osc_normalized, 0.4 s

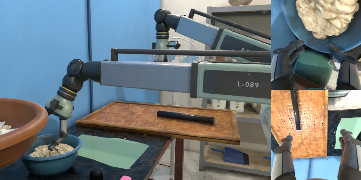R 567 -338 281, 0 0 -100, 0 100 0, 126, tips 0 -75 146, 12 74 147, -12 74 147. L 798 205 116, 33 39 -86, -94 4 -35, 63, tips 0 39 146, 12 -40 147, -12 -40 147. Camera 256 807 415, 35 -92 -18, -93 -36 0

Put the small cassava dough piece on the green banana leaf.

[0.000, 0.000, 0.000, 0.000, 0.000, 0.000, -1.00, 0.000, 0.000, 0.000, 0.000, 0.000, 0.000, 0.000, 0.000, 0.000, 0.010, 0.000, -0.008, 0.014, 0.008, -0.006, 0.05, 0.000, 0.003, -0.001, 0.000, 0.007, -0.001, 0.000, 0.007, -0.001]
